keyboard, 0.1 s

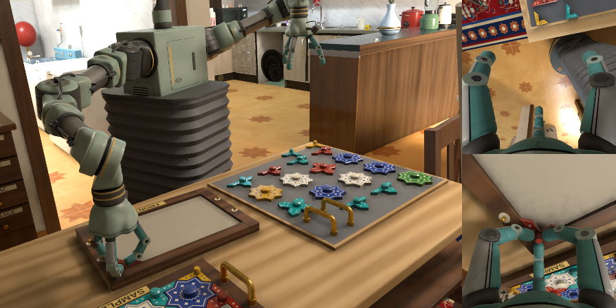R -246 482 695, 0 100 0, 89 0 -46, 15, tips 0 -17 132, 13 6 132, -14 7 132. L 227 207 1469, 0 100 0, -53 0 -85, 142, tips 0 82 147, 71 -41 147, -71 -41 147. Base. Camera 507, -2 34 94, 100 6 0

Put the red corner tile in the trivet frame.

R> z2
